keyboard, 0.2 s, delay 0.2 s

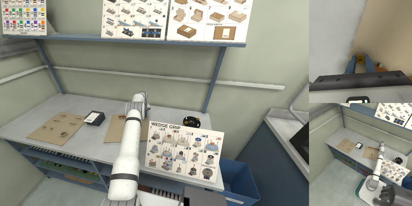R -95 751 831, 1 100 -1, -87 0 -49, 25. Base. Head -77 36. Camera 780, 0 59 81, 100 0 0

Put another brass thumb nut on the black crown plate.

> d3 r53 s1 x11
